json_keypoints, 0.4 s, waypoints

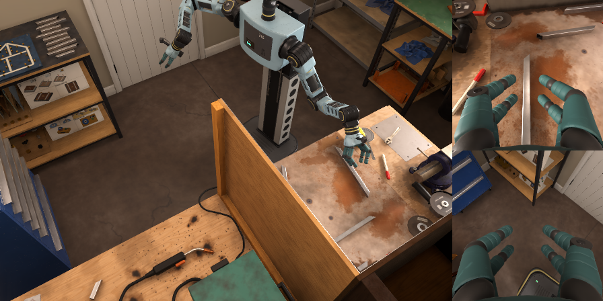R 431 -390 95, 32 -47 -82, -82 -57 0, 46, tips 19 -31 131, 19 31 131, -19 31 131, -19 -31 131. L 184 732 98, 25 66 -71, 93 -36 -1, 34, tips 19 25 131, 19 -25 131, -19 -25 131, -19 25 131. Base. Camera 1190 1037 1454, -37 -45 -82, -76 65 -2
{"right": {"points": [391.8, -334.1, 193.8, 457.6, -371.6, 95.1, 403.6, -408.9, 95.2], "thumb": [18.6, -30.8, 131.1], "index": [18.6, 31.1, 131.1], "middle": [-18.6, 31.0, 130.8], "ring": [-18.6, -31.3, 130.7]}, "left": {"points": [154.3, 652.3, 182.6, 209.8, 721.8, 97.6, 159.1, 741.4, 97.9], "thumb": [18.6, 25.2, 131.3], "index": [18.6, -25.4, 131.2], "middle": [-18.6, -24.6, 131.4], "ring": [-18.6, 25.4, 131.0]}, "base": [0.0, 0.0, 0.000]}

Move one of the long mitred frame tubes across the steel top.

{"right": {"points": [391.8, -334.0, 193.7, 457.6, -371.6, 95.1, 403.9, -408.8, 95.1], "thumb": [18.6, -30.7, 131.2], "index": [18.6, 30.8, 131.1], "middle": [-18.6, 30.8, 130.8], "ring": [-18.6, -31.1, 130.7]}, "left": {"points": [154.3, 652.3, 111.9, 209.5, 722.0, 26.8, 158.8, 741.4, 27.2], "thumb": [18.6, 25.1, 131.3], "index": [18.6, -25.7, 131.2], "middle": [-18.6, -24.9, 131.4], "ring": [-18.6, 25.0, 130.9]}, "base": [0.1, 0.0, 0.000]}
